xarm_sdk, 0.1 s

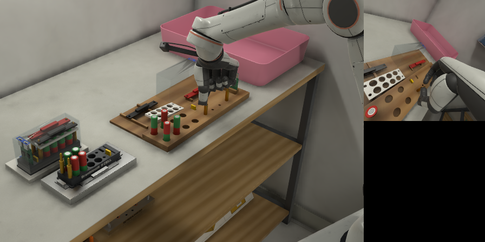R 700 1 847, 0 0 -100, 65 -76 0, 3, tips 24 49 155, 26 84 157, 9 62 105, -14 57 94, -30 55 85. Camera -343 787 1604, 70 -47 -54, -54 -84 4
arm.set_servo_cartesian([700.3, 0.7, 847.0, -179.7, 0.1, 40.9])
arm.set_gripper_position(20)
arm.move_thumb(23.9, 48.6, 154.5)
arm.move_index(25.7, 84.5, 157.0)
arm.move_middle(9.1, 61.9, 105.4)
arm.move_ring(-14.4, 57.3, 93.6)
arm.move_little(-30.2, 55.2, 84.8)

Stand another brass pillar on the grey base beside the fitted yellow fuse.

arm.set_servo_cartesian([700.2, 0.8, 847.1, -179.7, 0.1, 40.8])
arm.set_gripper_position(0)
arm.move_thumb(23.9, 53.5, 154.5)
arm.move_index(25.7, 79.3, 157.0)
arm.move_middle(8.3, 61.7, 105.1)
arm.move_ring(-14.4, 57.4, 93.9)
arm.move_little(-29.7, 55.2, 84.7)
